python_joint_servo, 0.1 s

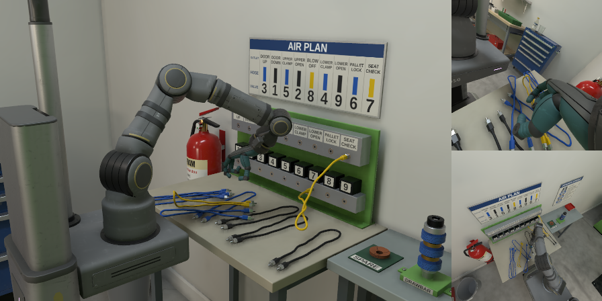R joints -24 36 -49 94 -137 -102 46, 386 -12 986, -30 -7 -95, -25 97 1, 16, tips 13 18 90, 14 58 92, 5 36 62. Torso joints 553. Base. Camera -359 -955 1426, 58 77 -28, 80 -60 0
arm.servo_j([-0.425, 0.631, -0.860, 1.648, -2.383, -1.782, 0.810])
arm.gripper.move(0.016)
arm.move_thumb(0.013, 0.018, 0.090)
arm.move_index(0.014, 0.058, 0.092)
arm.move_middle(0.005, 0.036, 0.062)
torso.move(0.553)
base.move(0.000, 0.000, 0.000)

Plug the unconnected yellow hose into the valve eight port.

arm.servo_j([-0.404, 0.728, -0.759, 1.486, -2.520, -1.909, 0.584])
arm.gripper.move(0.013)
arm.move_thumb(0.014, 0.021, 0.090)
arm.move_index(0.015, 0.054, 0.091)
